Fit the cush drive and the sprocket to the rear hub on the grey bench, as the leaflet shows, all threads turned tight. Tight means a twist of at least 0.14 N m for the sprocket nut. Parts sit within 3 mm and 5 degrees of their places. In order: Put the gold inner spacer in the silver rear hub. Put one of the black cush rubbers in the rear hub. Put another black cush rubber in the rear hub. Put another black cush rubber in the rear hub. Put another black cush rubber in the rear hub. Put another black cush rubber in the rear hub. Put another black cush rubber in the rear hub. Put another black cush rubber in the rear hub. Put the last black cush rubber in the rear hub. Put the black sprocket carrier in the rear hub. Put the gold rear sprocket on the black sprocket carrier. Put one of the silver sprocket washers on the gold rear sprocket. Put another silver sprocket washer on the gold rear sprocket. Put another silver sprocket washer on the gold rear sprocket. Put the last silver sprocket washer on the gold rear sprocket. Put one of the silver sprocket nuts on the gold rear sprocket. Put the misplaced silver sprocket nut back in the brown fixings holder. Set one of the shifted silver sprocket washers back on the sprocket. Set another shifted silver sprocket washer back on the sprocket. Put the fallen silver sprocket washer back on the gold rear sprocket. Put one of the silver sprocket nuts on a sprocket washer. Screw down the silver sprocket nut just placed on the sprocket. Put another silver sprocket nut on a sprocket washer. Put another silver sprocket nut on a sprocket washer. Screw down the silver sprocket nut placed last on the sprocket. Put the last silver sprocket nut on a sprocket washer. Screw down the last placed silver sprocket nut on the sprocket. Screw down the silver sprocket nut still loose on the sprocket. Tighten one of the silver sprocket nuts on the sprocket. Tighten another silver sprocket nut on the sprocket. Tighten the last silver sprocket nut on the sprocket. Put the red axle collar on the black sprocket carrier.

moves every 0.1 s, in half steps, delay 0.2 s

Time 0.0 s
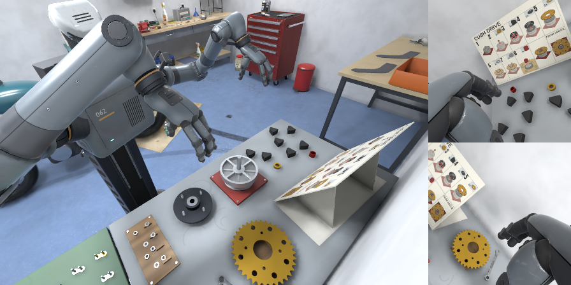C541 R477578339499600500585500447096t517487622i529606624m506607625r482607621e395563295 L530590451500600500415500552096t517513622i529394623m506393625r482393621e465603513

hold
R500494500 L500496500
R500482500e500484500 L500484500e500484500
R500468500e500468500 L500466500e500466500
R498456501e500458500 L498454501e502456499
R498450501e501454502 L498448501e504454499
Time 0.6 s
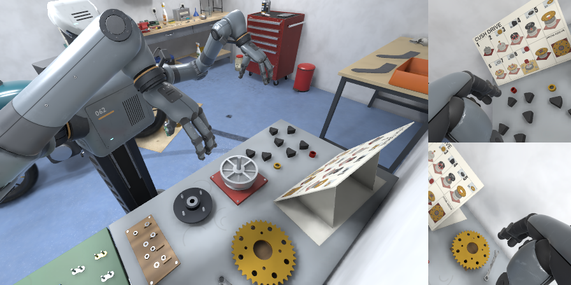C541 R477574339499600500585501447096t517487622i529606624m506607625r482607621e395559295 L530586451500600500415500552096t517513622i529394623m506393625r482393621e465600513

R500452500e501456502 L500454500e502456499
R500462500e500462500 L500462500e500462500
R500466500e500464500 L500466500e498464501
R500464500e500464500 L500464500e500464500
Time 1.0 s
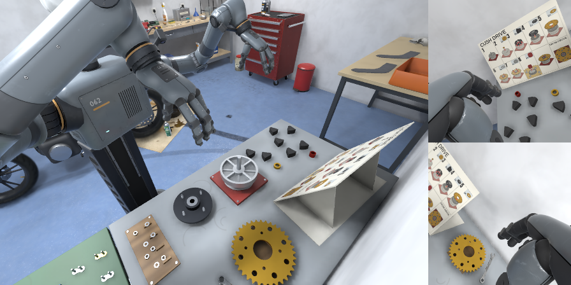C541 R477565339499600500585500447096t517487622i529606624m506607625r482607621e396552295 L530577451500600500415500552096t517513622i529394623m506393625r482393621e465592513

R500464500e500464500 L500464500e500464500
R500464500e500464500 L500462500e500464500
R500470500e499466498 L500470500e498468501
R500484500e497476497 L500484500e494480502
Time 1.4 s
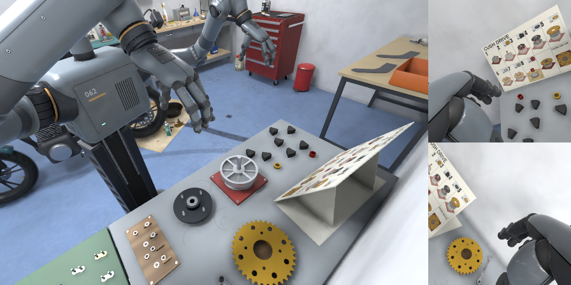C541 R477557339499600500585500447096t517487622i529606624m506607625r482607621e396543295 L530569451500600500415500552096t517513622i529394623m506393625r482393621e465584513

hold
hold
hold
hold
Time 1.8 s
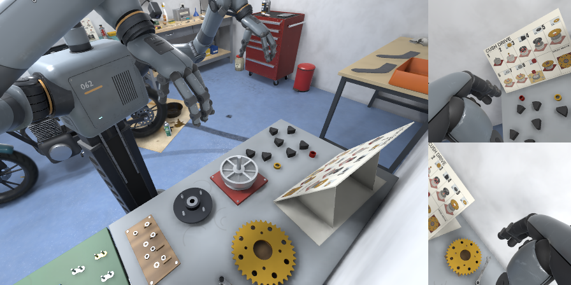C541 R477554339499600500585500447096t517487622i529606624m506607625r482607621e395538295 L530566451500600500415500552096t517513622i529394623m506393625r482393621e465579513

hold
B500500502
B500500508
B500500516
B500500524
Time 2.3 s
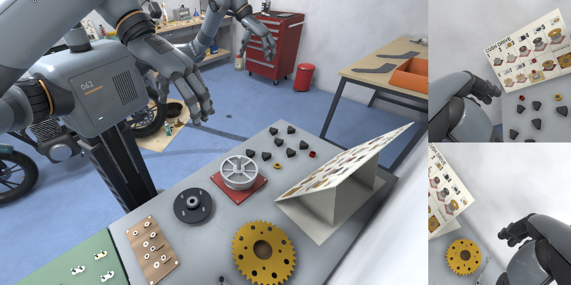C541 R477554339499600500585500447096t517487622i529606624m506607625r482607621e395538295 L530566451500600500415500552096t517513622i529394623m506393625r482393621e465579513

L499500504 B500500531
B500500538
B500500544
R501500502 B500500549
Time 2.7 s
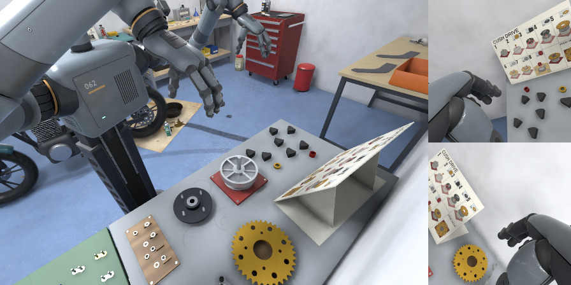C541 R483554347499600500589501454096t517487622i529606623m506607625r482607621e403538296 L527566463500600500411500546096t517513622i529394623m506393625r482393621e458579518

B500500554
B500500560
R499498502 L499500502 B500500565
B500500569
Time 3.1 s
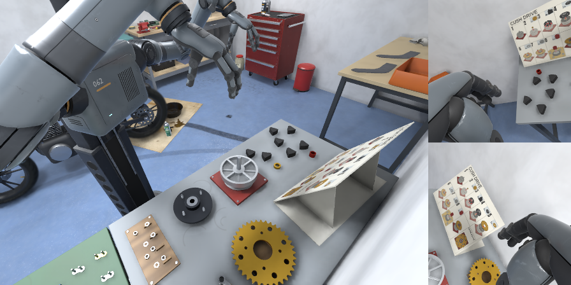C541 R493554364499600500595501468096t517487622i529606623m506607625r482607621e421538301 L518566485500600500405500531096t517513622i529394623m506393625r482393621e443580529

B500500574
B500500577
B500500580
B500500581
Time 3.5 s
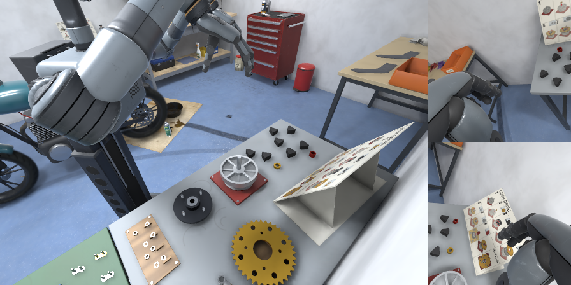C541 R502554390499600500599501489096t517487622i529606624m506607625r482607621e444538313 L501566514500600500401500510096t517513622i529394623m506393625r482393621e418580540

B500500584
B500500585
B500500585
B500500584
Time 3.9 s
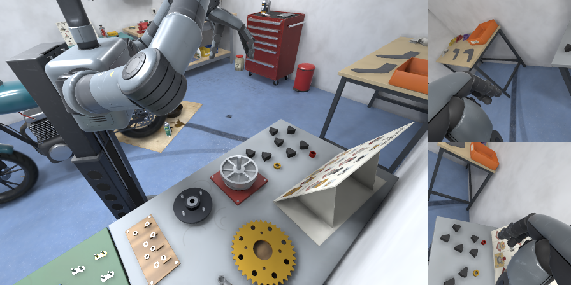C541 R505554421499600500599501514096t517487622i529606623m506607625r482607621e468538332 L473566541500600500401500486096t517513622i529394623m506393625r482393621e387580546

R500500500 B500500583
B500500582
B500500580
B500500576
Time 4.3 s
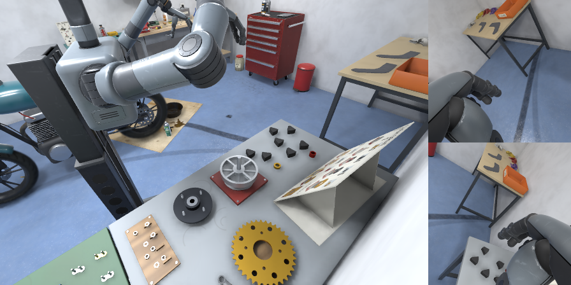C541 R499554457500600499591501541096t517487622i529606623m506607625r482607621e490538364 L435566562500600500409500458096t517513622i529394623m506393625r482393621e347580542

B500500573
B500500569
B500500564
B500500559
